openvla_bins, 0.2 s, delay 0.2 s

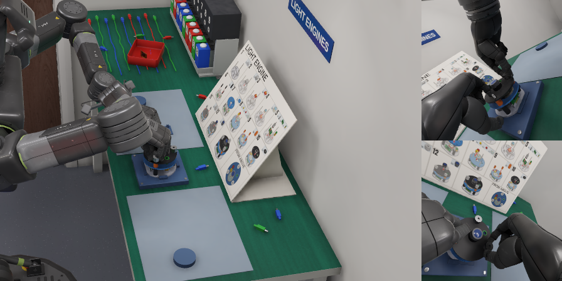R -149 44 1847, -6 78 62, 100 9 -2, 5, tips 13 32 125, 16 59 126, 7 44 69, -10 40 60, -21 39 54. L -171 12 1922, 39 87 29, -74 10 66, 28, tips 15 -17 125, 15 -77 126, 6 -44 75, -10 -40 66, -21 -39 60. Base. Camera 1246, 8 -79 -60

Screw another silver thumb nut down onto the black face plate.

127 127 128 122 190 176 0 128 128 128 128 128 128 128 128 127 128 128 128 128 128 127 128 128 128 128 128 128 68 128 128 128 128 128 128 128 128 128 128 128 128 128 128 128 128 128 128
